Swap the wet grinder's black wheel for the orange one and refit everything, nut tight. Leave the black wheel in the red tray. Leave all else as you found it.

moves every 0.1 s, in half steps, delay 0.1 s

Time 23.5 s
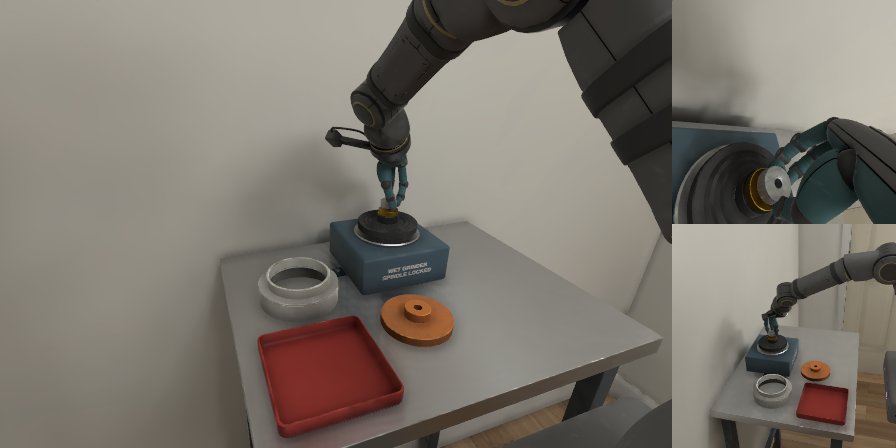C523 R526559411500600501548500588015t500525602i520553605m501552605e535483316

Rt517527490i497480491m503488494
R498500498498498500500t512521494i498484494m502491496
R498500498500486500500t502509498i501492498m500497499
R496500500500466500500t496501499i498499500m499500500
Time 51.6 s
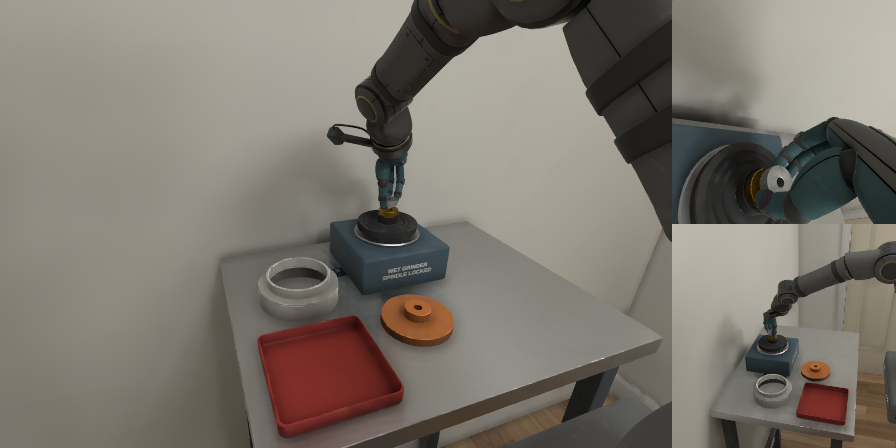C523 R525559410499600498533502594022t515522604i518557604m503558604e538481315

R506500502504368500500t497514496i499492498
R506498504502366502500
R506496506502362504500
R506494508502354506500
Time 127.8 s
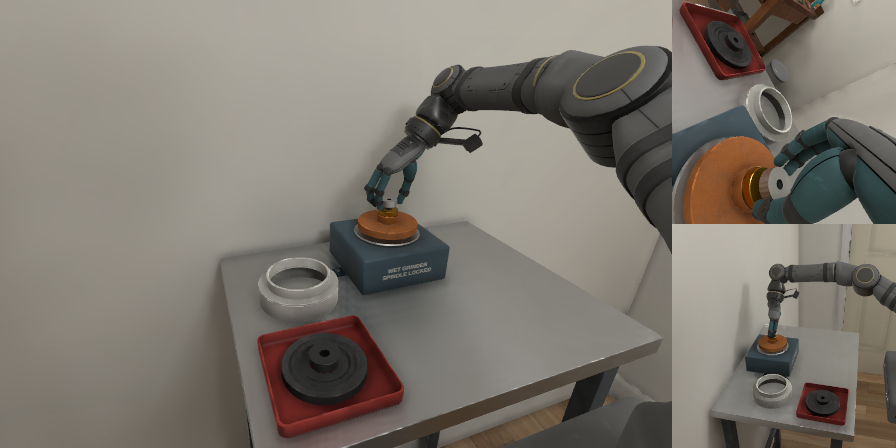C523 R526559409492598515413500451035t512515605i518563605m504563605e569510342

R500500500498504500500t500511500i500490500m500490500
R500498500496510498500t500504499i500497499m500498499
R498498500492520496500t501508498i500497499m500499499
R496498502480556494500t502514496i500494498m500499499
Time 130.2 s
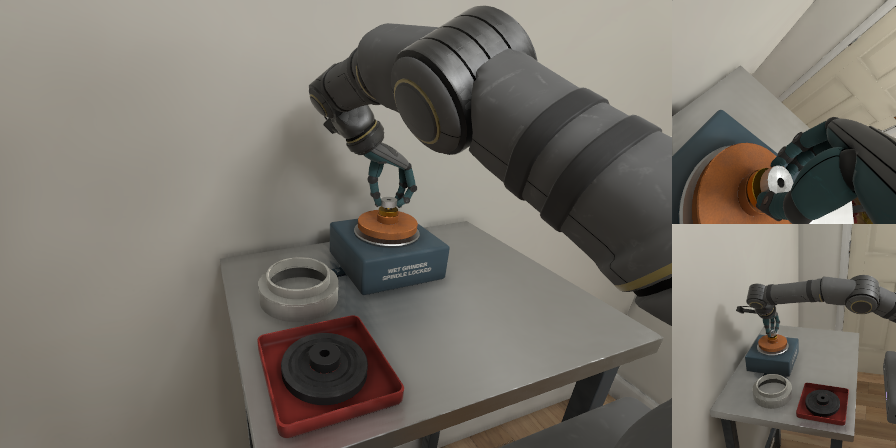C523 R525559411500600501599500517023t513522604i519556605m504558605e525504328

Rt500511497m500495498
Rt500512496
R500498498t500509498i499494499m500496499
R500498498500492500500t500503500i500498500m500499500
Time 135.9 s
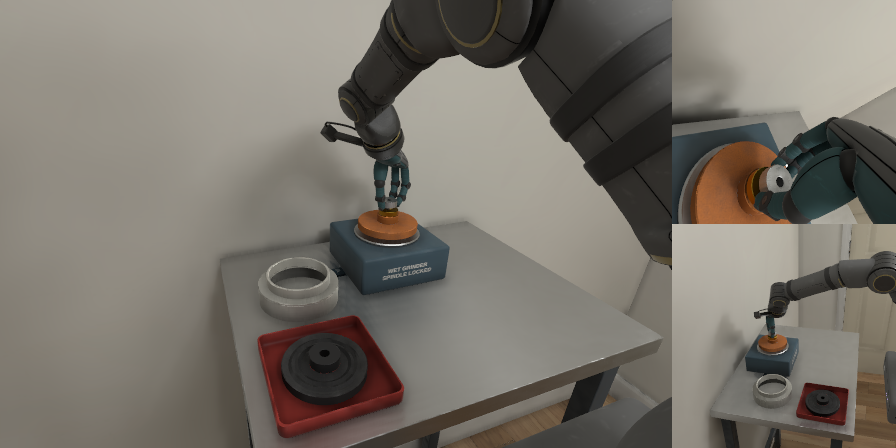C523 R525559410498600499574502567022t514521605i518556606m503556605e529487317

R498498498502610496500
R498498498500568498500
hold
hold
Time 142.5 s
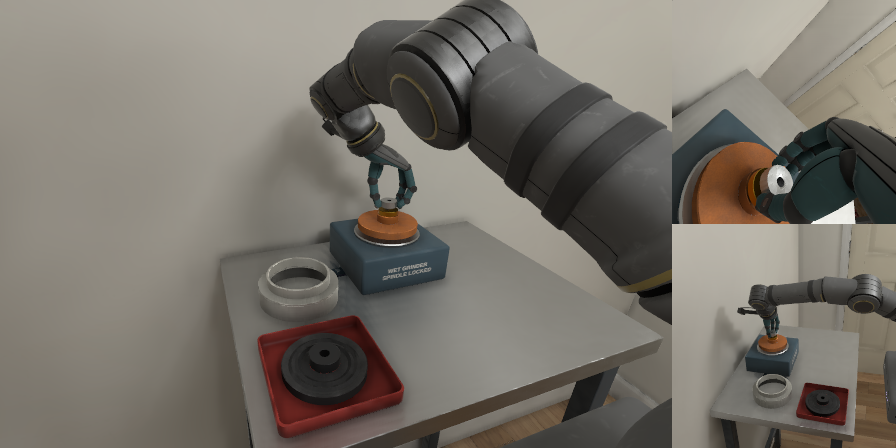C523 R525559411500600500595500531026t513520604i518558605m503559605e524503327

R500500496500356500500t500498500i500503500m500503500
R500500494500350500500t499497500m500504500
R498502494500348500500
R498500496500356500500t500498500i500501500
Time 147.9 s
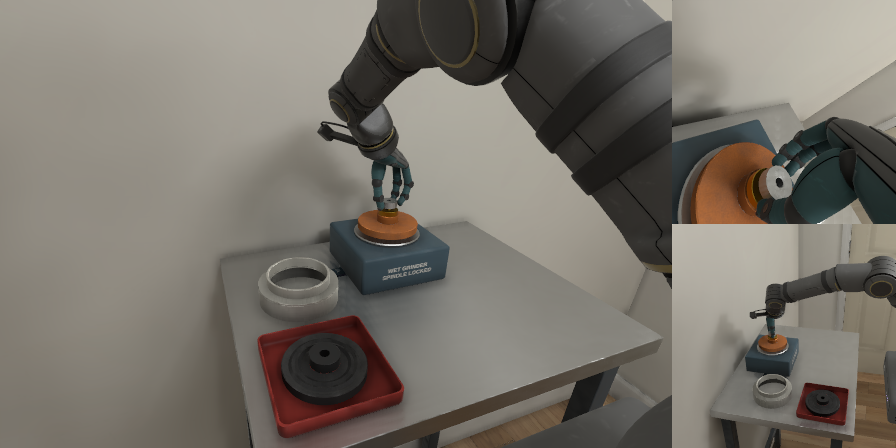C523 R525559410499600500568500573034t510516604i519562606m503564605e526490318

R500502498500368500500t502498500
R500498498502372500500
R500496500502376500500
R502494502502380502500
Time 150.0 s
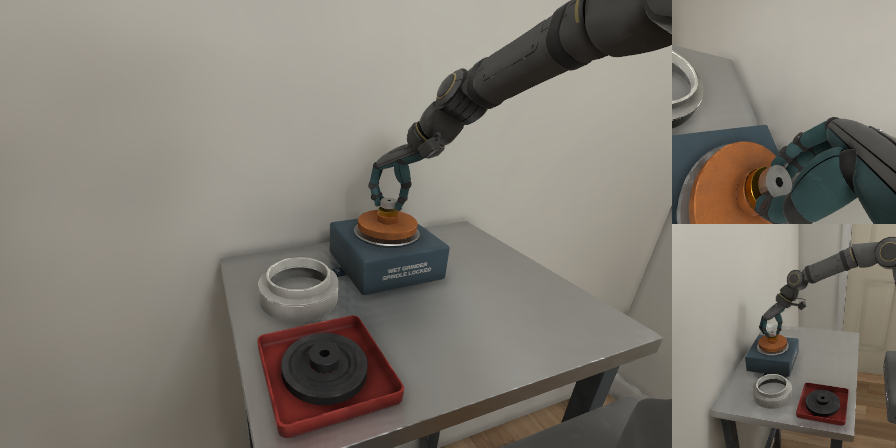C523 R525559410500600500423500564025t513520605i518558605m503557605e571486326

Rt501509498i499492498m500498499
Rt501514496i499488497m500495498
R500500500500508500500t503526490i499481493m501491496
R500498500500522500500t504531487i499478492m501489496
R500498502500534500500t504531487i499478491m501489496
R500498502500542500500t505534484i499475490m500487495
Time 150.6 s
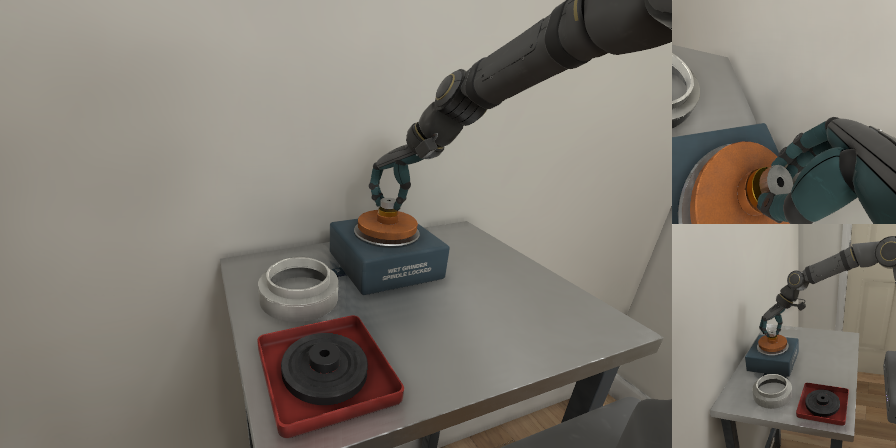C523 R525560410500600500427500568022t512522604i518556605m503556605e570485325

R502500502500544500500t507538480i499473488m500485494
R502500502500544500500t509542476i499471486m501484493
R502500502500546500500t511543474i497471485m502483492
R502498502500546500500t513543474
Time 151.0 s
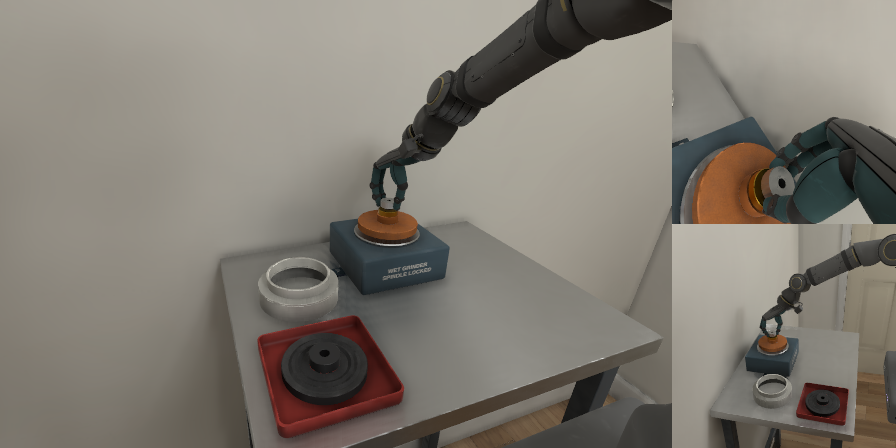C523 R525560409499600499445500583020t506522603i519554605m503556605e565481322

R504498502500546500500t515543474i497472485m500482492
R504498502500546498500
R504498502500546498500t518542474m499481491
R504498502500546498500
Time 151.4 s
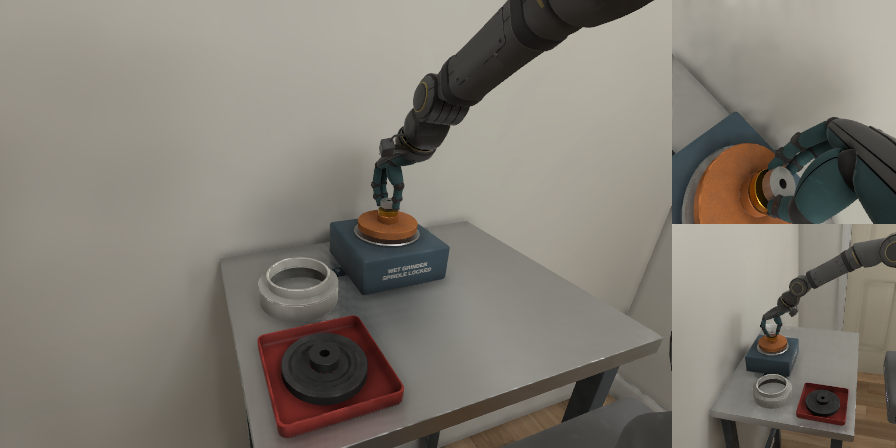C523 R525560410499600499467500594019t503523603i520552605m503557605e557479319

R506498502500546500500t520542473
R506498502500546500500
R506498502500540500500
Rt522543473m501480491
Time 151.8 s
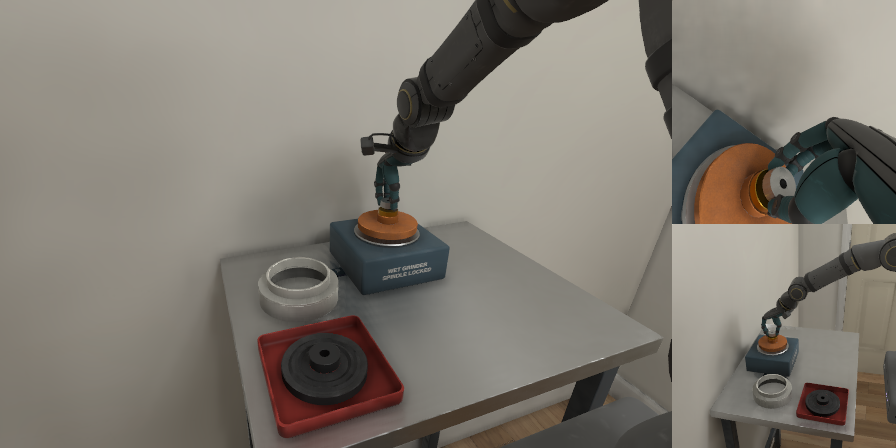C523 R524560410499600500490500600019t502523603i520552605m503558605e548478316

R506498502500516498500
Ri496471484
hold
Rt521543472i496470484
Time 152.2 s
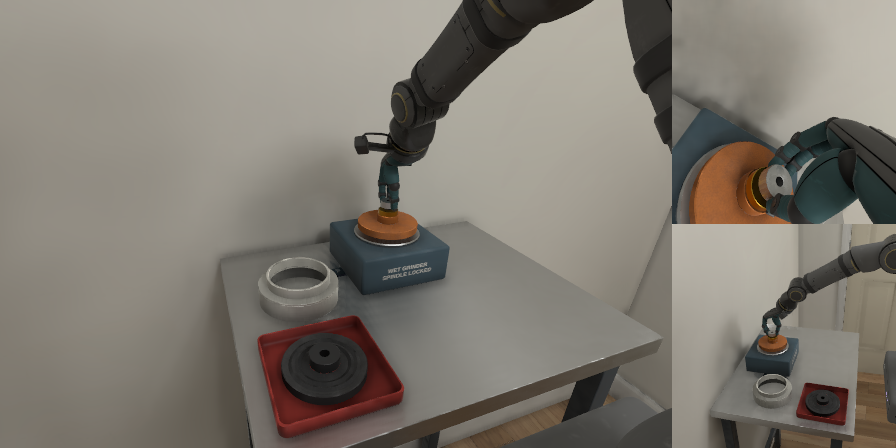C523 R525560410499600500499500600019t504523603i520554605m505555605e545478315

hold
Rt518537482i496476489m499487495
R498498498500502500500t507513497i498491497m499495498
Rt500499500i500501500m500501500
R498496498502502500500t500499500m501501500
R498490498t501498500i500502500m501501500
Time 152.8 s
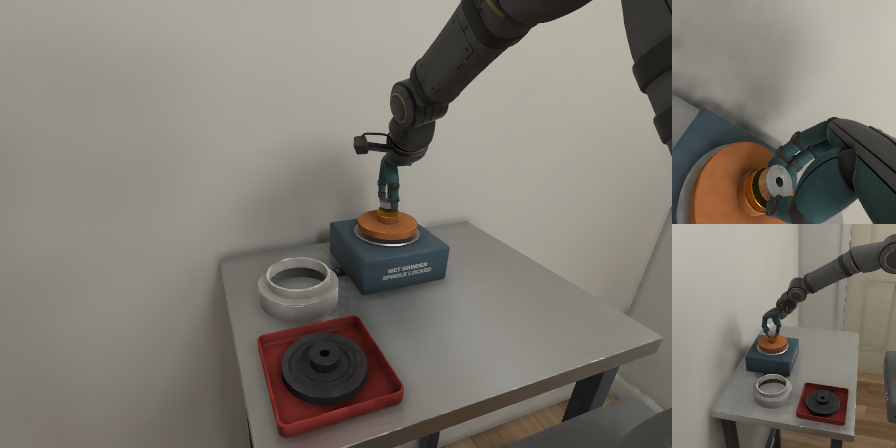C523 R525560410500600500500500600020t504523603i521554605m504556605e544478315

R486476488502502500500t501498500i500502500m501501500
R472462478t503494500i499505500m500505500
R460462470502504500500t505490501i498511500m499511499
R454474464502506500500t506486501i498515500m499516498
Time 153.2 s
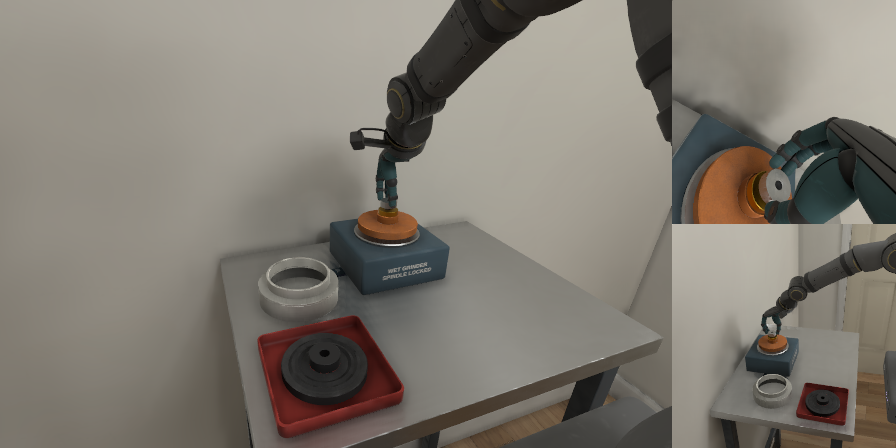C523 R523557409499600502501498600029t504519603i521558605m505562606e544477313

R446496460502508500500t505485501i498517500m499518500
R434518451502508500500t504484500i499518500m499517500
R422538443502510500500t503483499i499516499m499516499
R415554437502510500500t502482496i499517495m499516496
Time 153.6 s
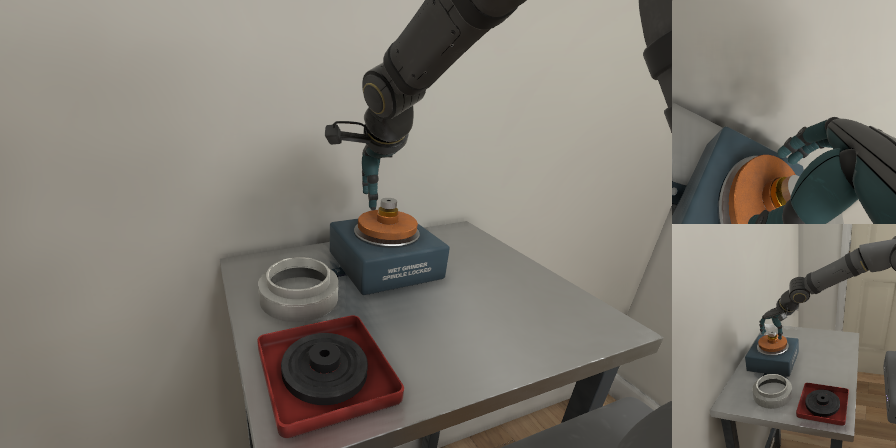C523 R515555402499600503504497600065t511502604i518578606m504581605e540476307

R413562435502512500500t501482493i500516491m500517492
R411568433502512498500t500483491i500517489m500517489
R411568433502512498500t499484489i500516487m500515489
R413568433502512500500t500489492i500511492e432536473
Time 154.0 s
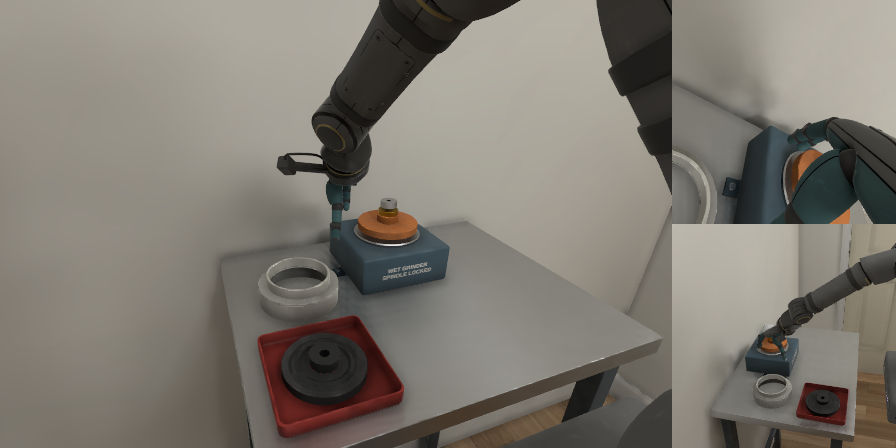C523 R503562394500600504510496599081t513483600i518596601m503599600e530479303

R428566445502510500500t500494494i500505496m500503497
R446560460
R468542476502504500500
hold
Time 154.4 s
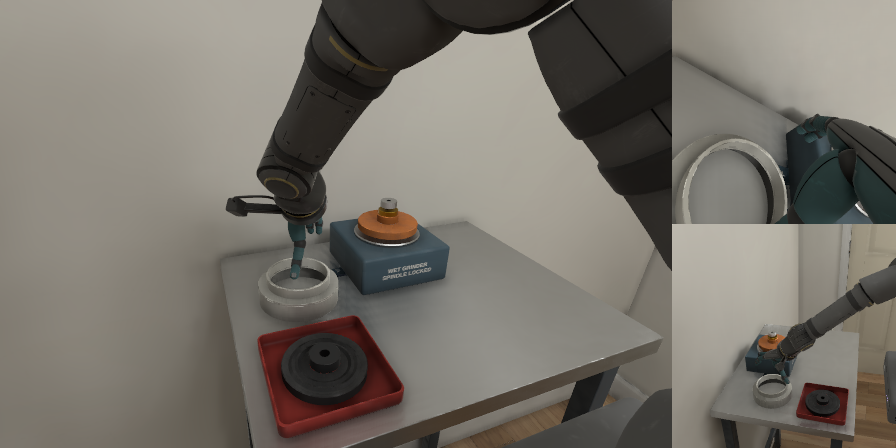C523 R488575383501600505516495599081t512470590i518609591m503610591e519484299

R496508496
hold
hold
hold
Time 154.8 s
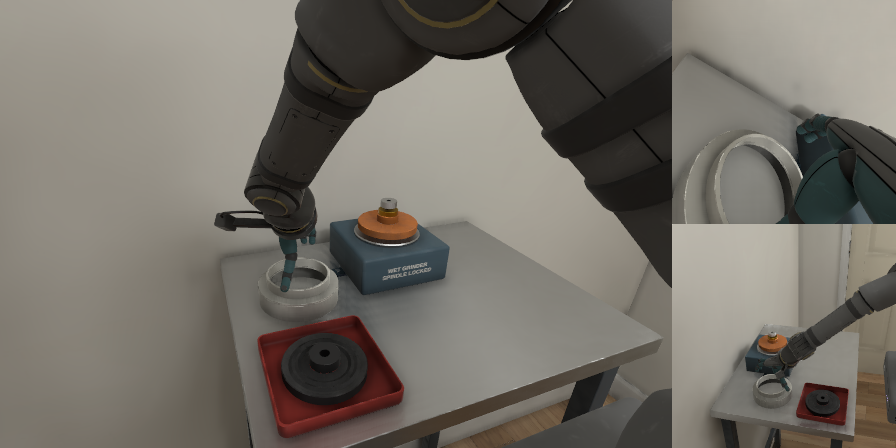C523 R486578382501600506517494598081t512469590i518609591m503609591e517486298

R498514502t500505505i500494505m500495505
R496528504t500510508i500489508m500490508
R496532504t500511508i500488509m500489509
R498526504t500508505i500487508m500488508
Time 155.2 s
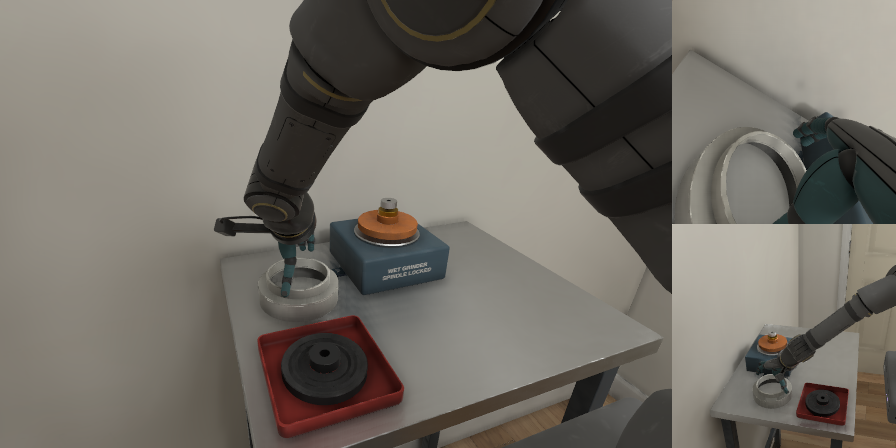C523 R486579382501600506517494598081t512473594i518604595m503605595e516487299

R500516502t500505503i500488507m500488507
Rt500499500i500499500m500487504
Rt500498498i499496501m500501498
R502506500498500500500t500505501i499492502m500501498
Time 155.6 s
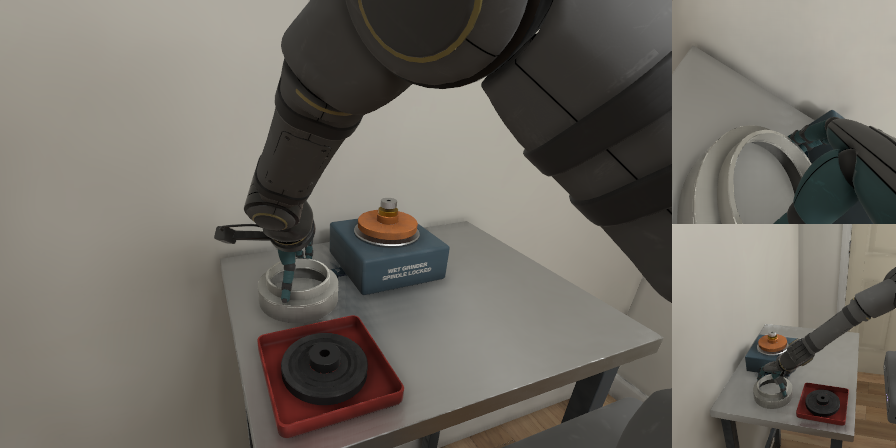C523 R485582382501600506517494598081t512477597i518596601m503593604e514489299

Rt501512505i499490503
Rt500507503i500494501m500498500
Rt500503501i500495501m500498500
Ri500494501
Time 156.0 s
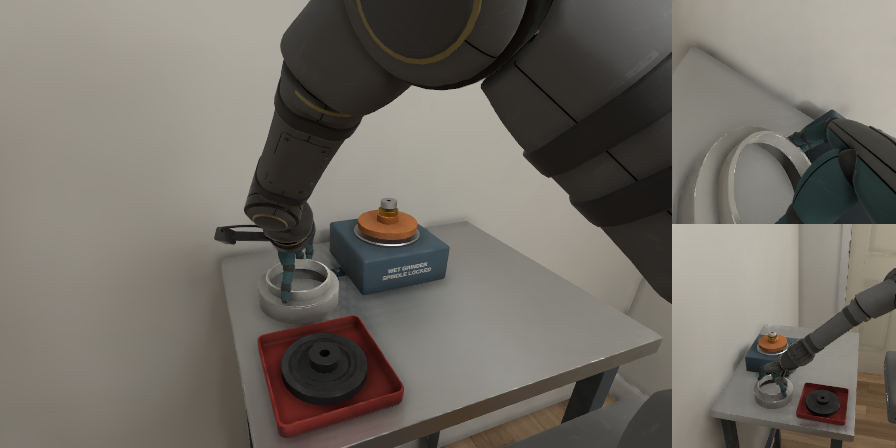C523 R485582382501600506517494598081t513481598i518595601m503594602e514489299

Rt499502501i500493502
Rt498503502i500491503m500496502
Rt499510504i500487505m500492504
Rt499512504m500492504
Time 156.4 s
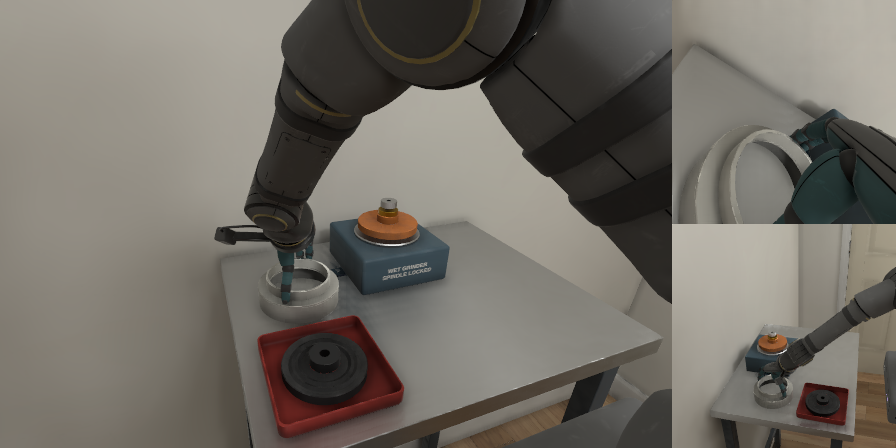C523 R485583382501600505517495598081t512481598i518594602m503594602e514489300

hold
Rt500512504i499486505m500492502
R502498500
R502488500
R502476500
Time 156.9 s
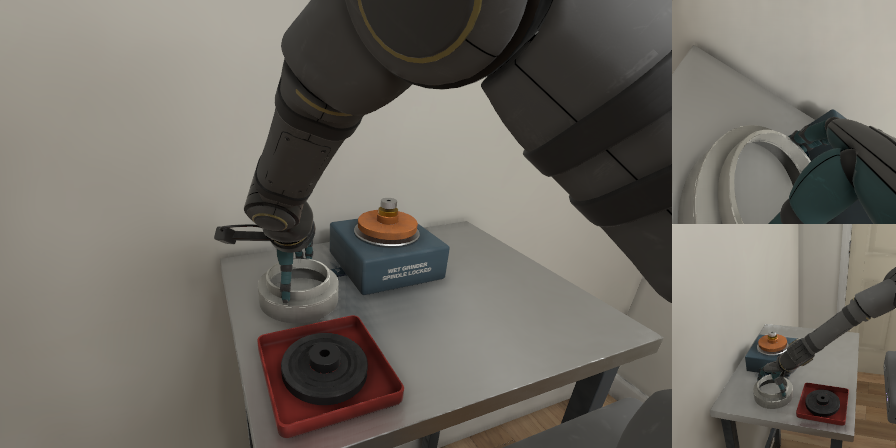C523 R485582382501600506517494598081t513483599i518595602m503593604e514489299

R502464502
R502462502
R502472502
Rt498512504m501492501
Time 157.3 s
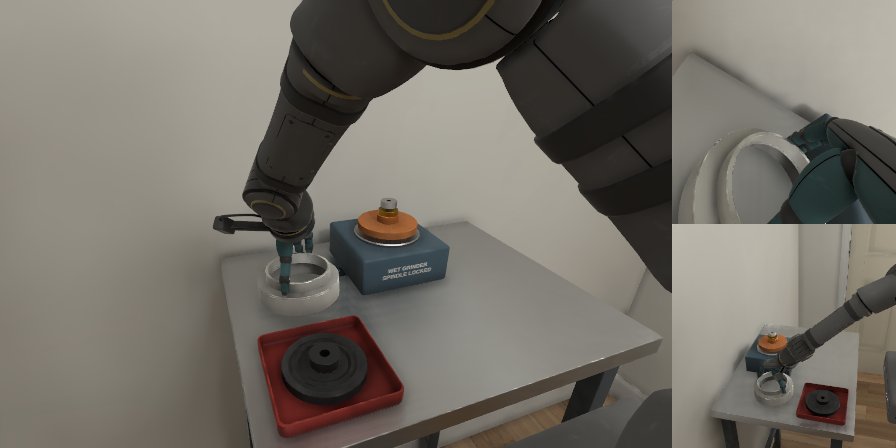C523 R485578382501600505517495598081t513482599i518594602m503593604e516487299

hold
hold
hold
hold
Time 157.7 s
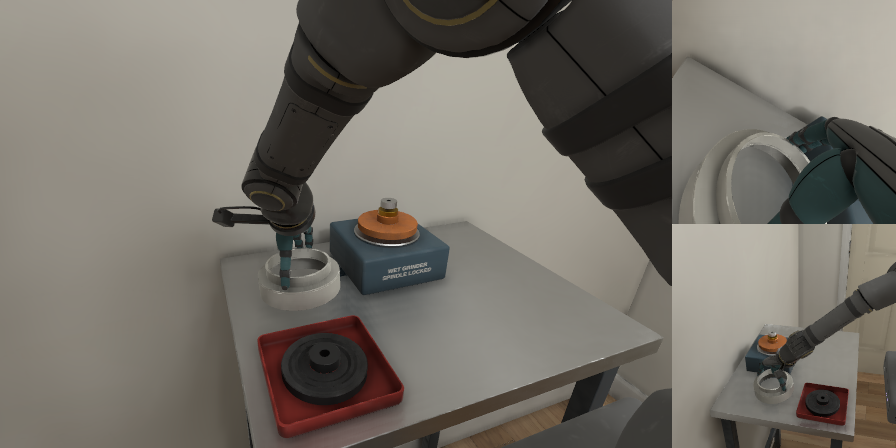C523 R485576382501600505517495598081t513482599i518594602m503593604e517486299

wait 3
R510470508
R520438514500502500500
R526414518500504502500
R532406522
R540410528500506502500
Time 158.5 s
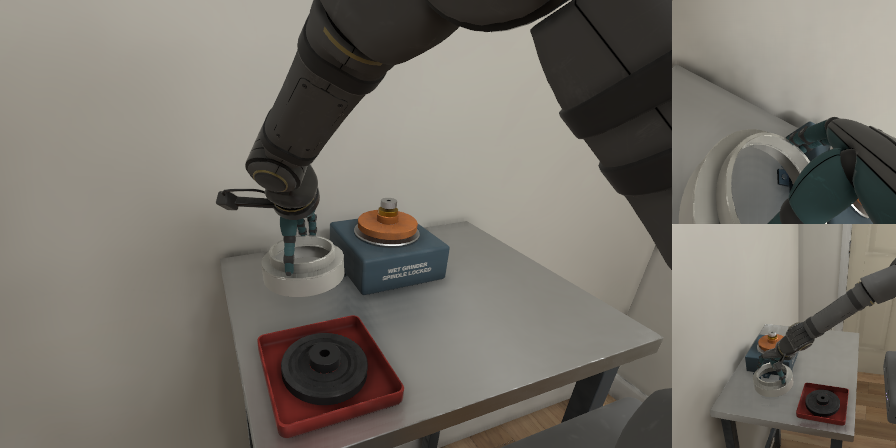C523 R487569384500600505518495598081t512482599i518594602m503593604e521483299

R550414536500506502500
R564416547500508502500
R576414557502510504500
R589422567502512504500
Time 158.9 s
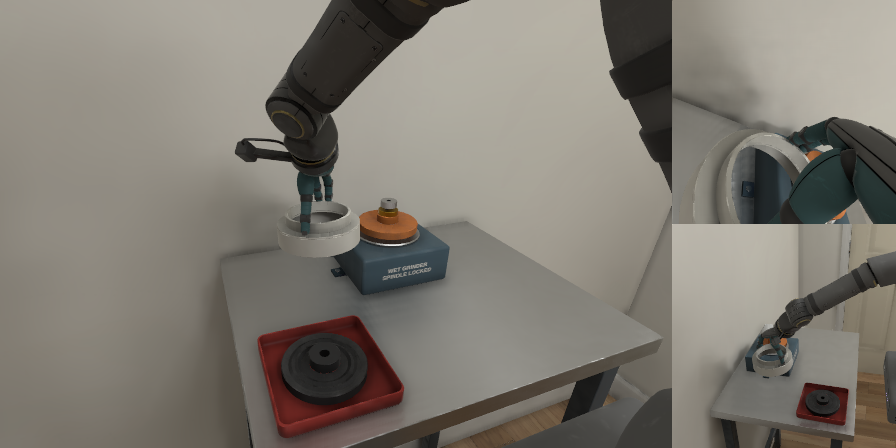C523 R493557388500600505521495598081t512482599i518594602m503593604e529477299

R599436575502512504500
R607460581500514504500
R609476583502514504500
R599490575502512504500
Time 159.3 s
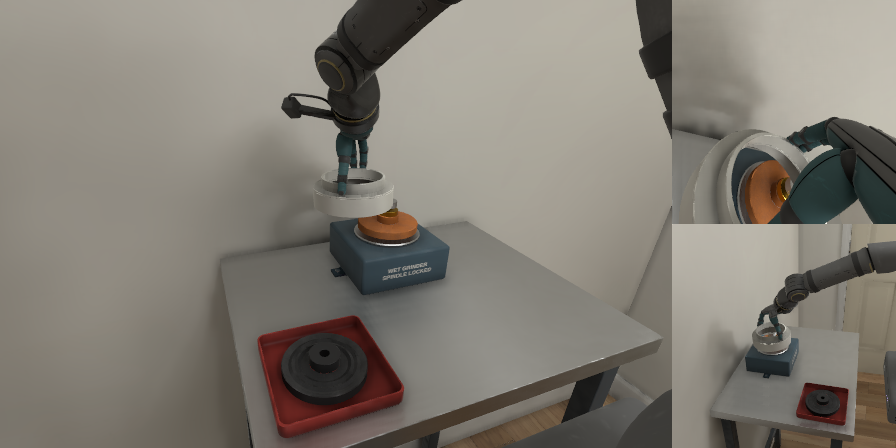C523 R509544400497600506528495596081t512482599i518594602m503593604e536475302

R584494561502510504500t498514504m502493501
R556498538
R530498520
hold
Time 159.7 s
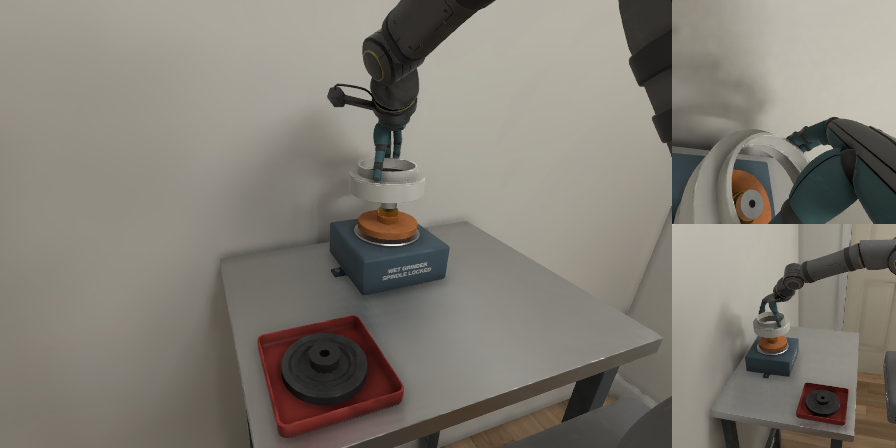C523 R523543410496600507533495594081t512482599i519594602m504593604e538477308

hold
Rt500513504
hold
R500504500
R498514500
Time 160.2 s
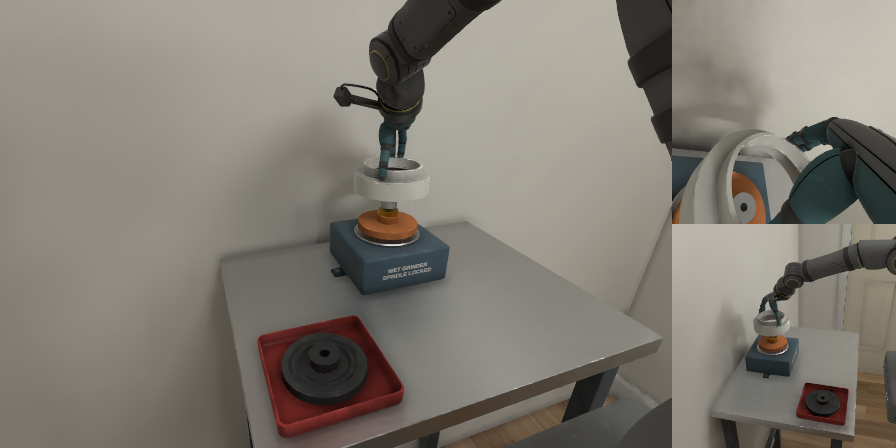C523 R525543411495600507534495594081t512482599i519594602m504593604e538477309

R498530500
R498548500502500500500
R500560500t501514504i498487504m500493501
R500566500
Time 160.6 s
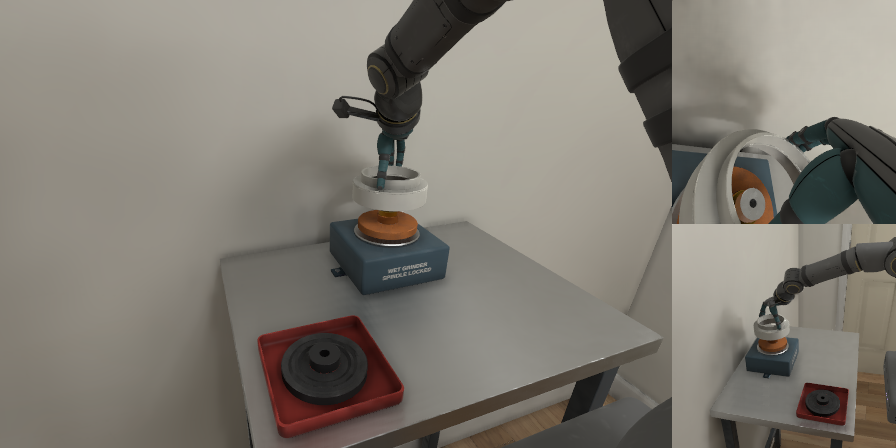C523 R524549411496600508534494594081t512482599i519594602m504593604e537478309

R502570500
R502568500
R502560500
R500546500
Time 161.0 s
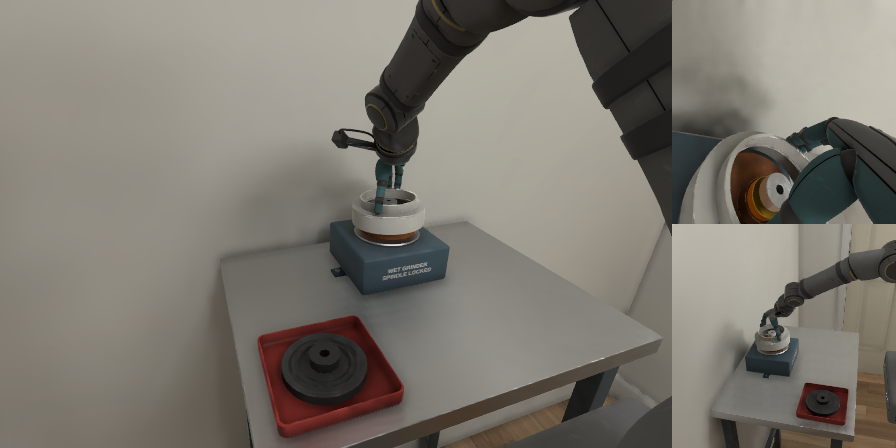C523 R524560411496600508534494594081t513482600i518594602m503593604e534481312

R500530500502500500500
hold
hold
Rt498513504m502493501
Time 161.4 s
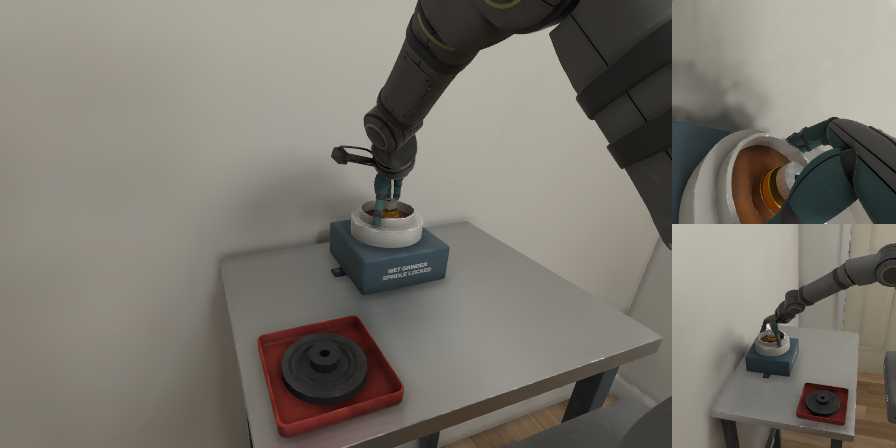C523 R524564411496599509534493594081t513483600i518594602m503593604e532483313

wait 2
R502502500498502500500t499508503i499494503m501496501
Rt501500500i500501500m499500500
R502500500t501500499m500501499
R500492500t500499499i500502499m500502499
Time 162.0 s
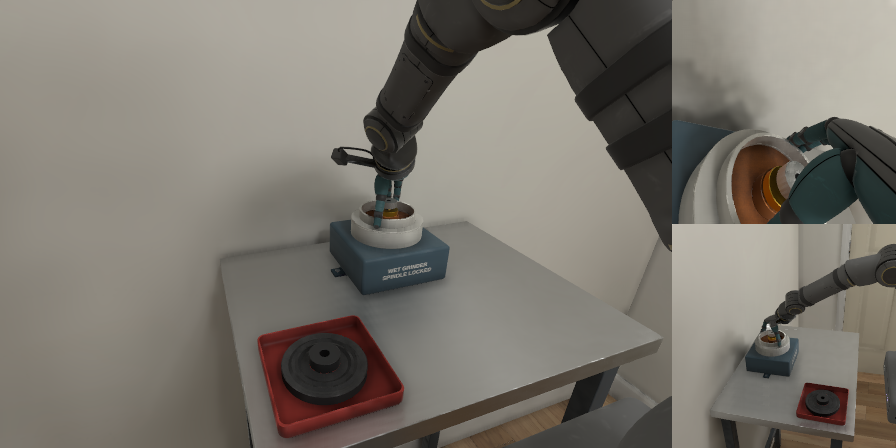C523 R524564411496599509535493594081t513481599i518595602m503594604e531483313

R502470498t500498499i500502499m500502499
R502446492t499497498i500503498m500503498
R508424476498498498500t499493495i500510493m500508494
R512412458498498496500i500510493m500509493
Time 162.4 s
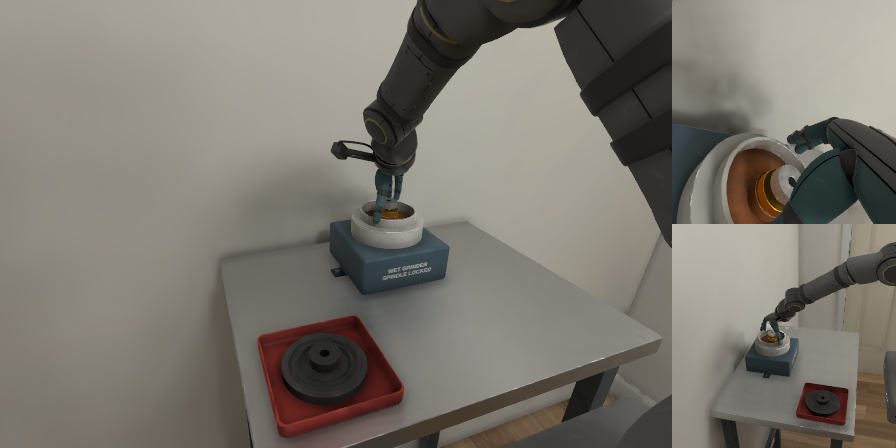C523 R524561411496600509535493593081t513479598i518596601m503596603e533481312

R518406442498500494500t500497497i500509493
R521406434498500494500i500506495
R523408430496500494500i500504496
R521410432496500494500i500503497
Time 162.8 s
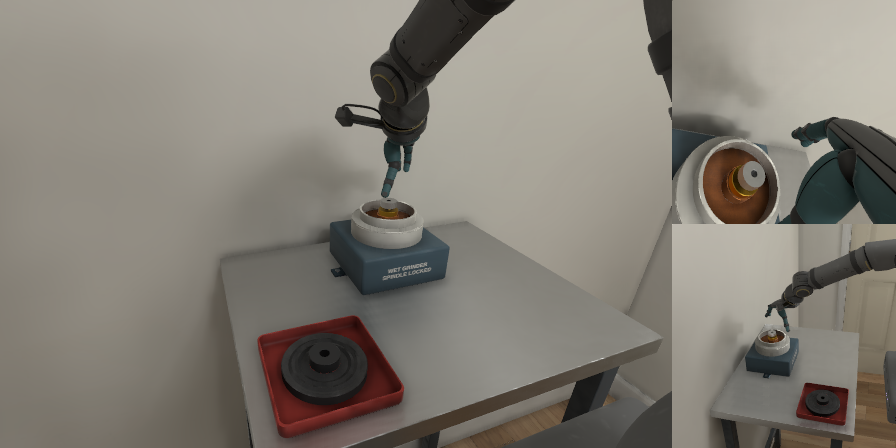C523 R526546403498600508534493594081t513474593i518603597m503605596e539474302

R520422440496500494500i500503497
R516438452i500502497
R510460470i500502497
Ri500502497
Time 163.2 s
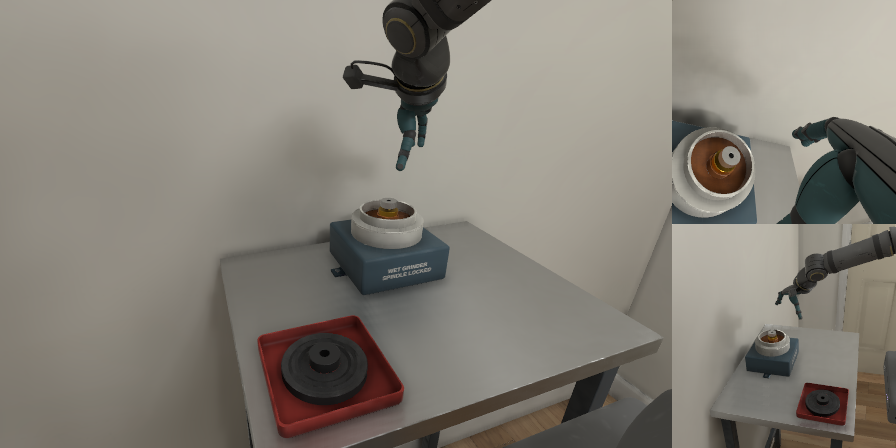C523 R529533392501600507534493594081t513474594i518604597m503605596e550469293

R502492496i500503497
R502498500500500498500i500503497
Ri500503497
Ri500503497
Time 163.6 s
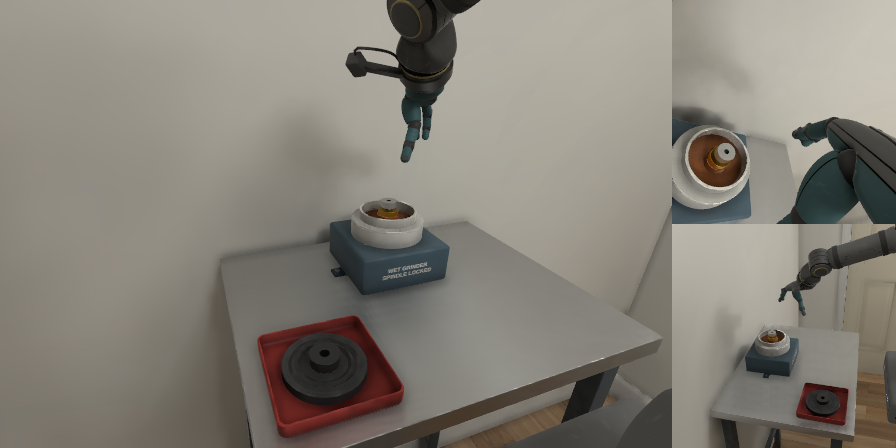C523 R530531390502600506534493594081t513474594i518604597m503605596e552468291

Ri500503497
Ri500503497
hold
Ri501503497
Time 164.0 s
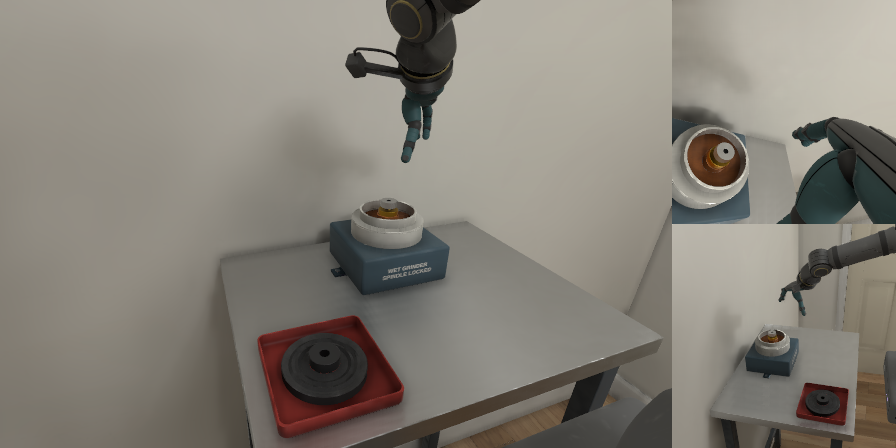C523 R530531390502600507534493594081t513474594i517604597m503605596e552468291

Ri501503497
Ri501503497
Ri500503497
Ri500503497
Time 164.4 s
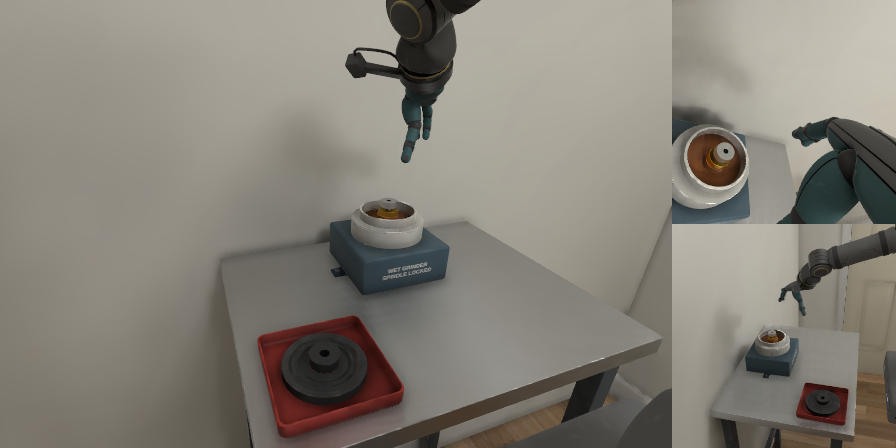C523 R530531390502600507534493594081t513474594i518604597m503605596e552468291

Ri500503497
Ri500503497
Ri500502497
Ri500502497
Ri500502497
Ri500503497
Ri500503497
Ri500503497
Ri500503497
hold
Ri501503497
Ri501503497
Ri501503497
Ri500503497
Ri500503497
Ri500503497
Ri500503497
Ri500503497
Ri500503497
Ri500503497
Ri500502497
Ri500502497
Ri500502497
Ri500503497
hold
Ri501503497
Ri501503497
Ri501503497
Ri500503497
Ri500503497
Ri500503497
Ri500503497
Ri500503497
Ri500503497
Ri500503497
Ri500503497
Ri500502497
Ri500502497
Ri500502497
Ri501503497
Ri501503497
Ri500503497
Ri500503497
Ri500503497
Ri500503497
Ri500503497
Ri500503497
Ri500503497
Ri501503497
Ri501503497
Ri500503497
Ri500503497
Ri500503497
Ri500503497
Ri500502497
Ri500502497
Ri500502497
Ri500503497
Ri501503497
Ri501503497
Ri501503497
Ri500503497
Ri500503497
Ri500503497
Ri500503497
Ri500503497
Ri500503497
Ri500503497
Ri500503497
Ri500503497
Ri500503497
Ri500503497
Ri500502497
Ri501502497
Ri501502497
Ri501503497
Ri500503497
Ri500503497
Ri500503497
Ri500503497
Ri500503497
Ri500503497
Ri500503497
Ri500503497
Ri500503497
Ri500503497
Ri500503497
Ri501503497
Ri501503497
Ri500503497
Ri500502497
Ri500502497
Ri500502497
Ri500503497
Ri500503497
Ri500503497
Ri501503497
Ri501503497
Ri500503497
Ri500503497
Ri500503497
Ri500503497
Ri500503497
Ri500503497
Ri500503497
Ri500503497
Ri501503497
Ri501503497
Ri501502497
Ri500502497
Ri500502497
Ri500503497
Ri500503497
Ri500503497
Ri500503497
Ri500503497
Ri500503497
Ri500503497
Ri500503497
Ri500503497
Ri500503497
Ri501503497
Ri501503497
Ri501503497
Ri500503497
Ri500502497
Ri500502497
Ri500502497
Ri500503497
Ri500503497
Ri500503497
Ri500503497
Ri500503497
Ri500503497
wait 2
Ri501503497
Ri501503497
Ri500503497
Ri500503497
Ri500503497
Ri500503497
Ri500503497
done
